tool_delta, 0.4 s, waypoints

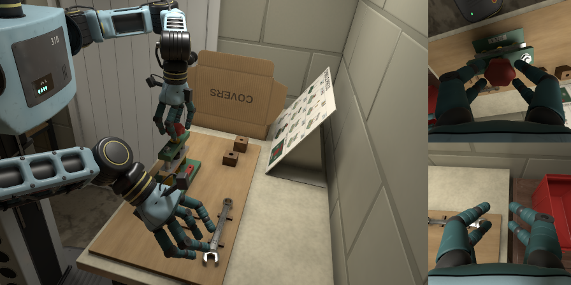R 6 450 383, 75 65 -16, -20 0 -98, 29, tips 19 -22 131, 19 23 131, -19 23 131, -19 -23 131. L -77 404 723, 0 100 0, 51 0 86, 45, tips 19 31 131, 19 -31 131, -19 -31 130, -19 31 131. Base. Camera 1443, 4 52 85, 100 -7 0

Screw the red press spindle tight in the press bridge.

R500500500500500500501i500500500m500500500r500500500 L500500500500500505473t500491500i500510500m500509500r500490500 B500500500
